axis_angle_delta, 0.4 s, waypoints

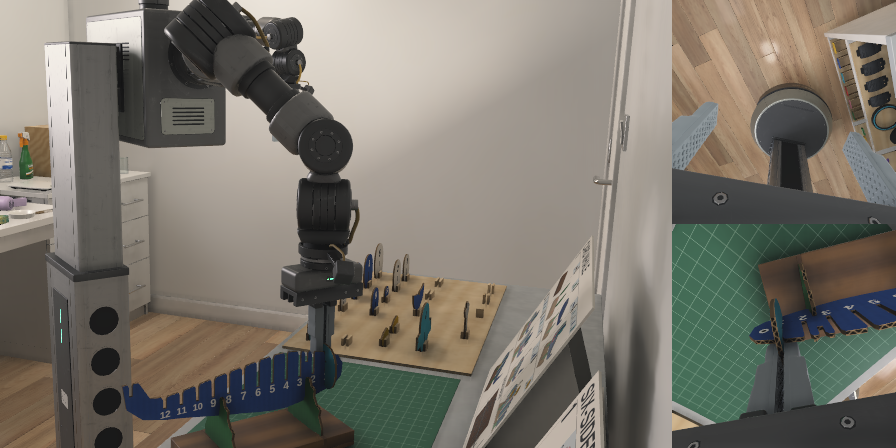R -16 -750 128, 0 0 -100, -100 4 0, 3. L 501 168 333, 0 0 -100, 0 -100 0, 110. Base. Camera -604 -1583 515, 58 79 -20, 81 -59 3

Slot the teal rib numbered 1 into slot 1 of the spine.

right position: 0.0 0.1 -0.6; rotation: -0.99 -0.13 0.08 0.1; gripper: 0.0
left position: 0.0 0.1 0.0
base: 0.0 0.0 0.0
